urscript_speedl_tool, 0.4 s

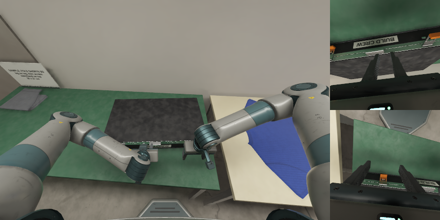R 149 658 247, 0 100 9, -100 0 -2, 90. L -98 663 311, -2 75 66, -100 0 -2, 34. Base. Head 0 49. Camera 809, 0 75 66, 100 0 0

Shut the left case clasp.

speedl(in_tool([0.000, 0.001, 0.000, 0.00, 0.00, 0.00]), a=5) # right
rq_move(76) # right
speedl(in_tool([0.007, 0.143, -0.015, -0.01, 0.58, 0.01]), a=5) # left
rq_move(229) # left
set_base([0.000, 0.000, 0.000])
set_head([0.00, 0.00])
